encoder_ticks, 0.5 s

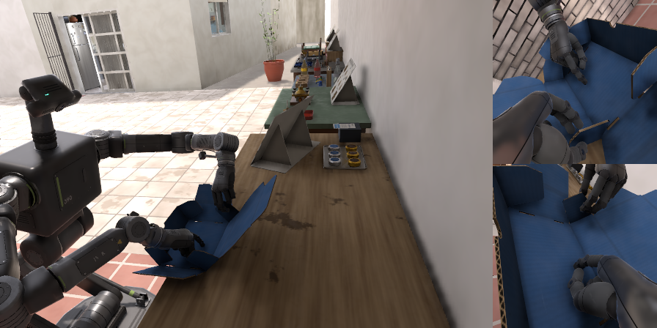R joints 78 46 -77 114 56 -51 27, 511 -76 1, 9 10 -99, 70 70 14, 0, tips 32 77 95, 29 110 121, 6 40 64, -10 37 58, -22 37 55. L joints 88 33 -66 75 102 -75 -65, 598 114 72, 21 -3 -98, 14 99 0, 19, tips 16 -31 123, 24 -65 125, 6 -66 124, -10 -40 66, -21 -39 59. Torso joints 169. Base. Camera 910 -784 664, -22 88 -42, 97 21 -8
2936,2577,1169,3343,2687,1470,2354,0,32,77,95,29,110,121,6,40,64,-10,37,58,-22,37,55,3045,2425,1296,2900,3210,1192,1308,19,16,-31,123,24,-65,125,6,-66,124,-10,-40,66,-21,-39,59,169,0,0,2048

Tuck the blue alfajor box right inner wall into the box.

2941,2564,1152,3328,2698,1436,2348,0,33,77,95,26,82,126,6,40,65,-10,37,58,-22,37,55,3047,2424,1296,2898,3210,1191,1308,5,15,-37,125,24,-55,126,6,-58,126,-10,-39,66,-21,-39,60,169,0,0,2048
